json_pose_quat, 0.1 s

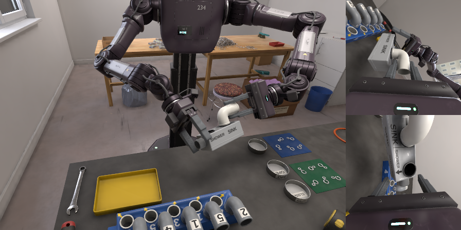R 683 -41 173, 72 51 -47, 42 22 88, 79. L 593 63 226, 13 -95 -28, -51 -30 81, 33. Camera 1102 -152 543, -83 6 -55, 6 100 2
{"right": {"position": [0.683, -0.041, 0.173], "rotation": [0.223, 0.419, 0.749, 0.462], "gripper": 0.079}, "left": {"position": [0.593, 0.063, 0.226], "rotation": [0.565, 0.779, -0.175, 0.208], "gripper": 0.033}}

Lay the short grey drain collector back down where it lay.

{"right": {"position": [0.682, -0.035, 0.174], "rotation": [0.168, 0.421, 0.776, 0.440]}, "left": {"rotation": [0.565, 0.778, -0.176, 0.209], "gripper": 0.000}}
